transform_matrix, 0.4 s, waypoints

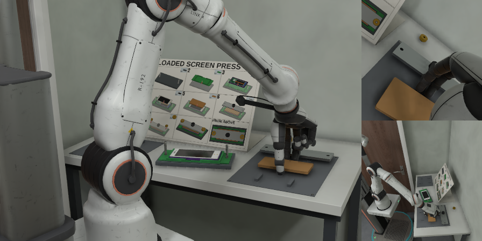R 630 -59 23, 2 0 -100, 97 24 2, 78, tips 21 17 176, 34 116 178, 9 116 178, -14 57 94, -30 56 85. Base. Camera -497 -710 519, 70 66 -27, 68 -73 -3
matrix: -0.244 0.970 0.016 0.630 0.970 0.244 0.002 -0.059 -0.002 0.016 -1.000 0.023; gripper: 0.078; thumb: 0.021 0.017 0.176; index: 0.034 0.116 0.178; middle: 0.009 0.116 0.178; ring: -0.014 0.057 0.094; little: -0.030 0.056 0.085
base: 0.000 0.000 0.000

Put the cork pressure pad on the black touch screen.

matrix: -0.251 0.968 0.023 0.630 0.968 0.251 0.001 -0.059 -0.005 0.022 -1.000 0.023; gripper: 0.064; thumb: 0.022 0.025 0.177; index: 0.034 0.109 0.178; middle: 0.009 0.109 0.178; ring: -0.014 0.058 0.094; little: -0.030 0.056 0.084
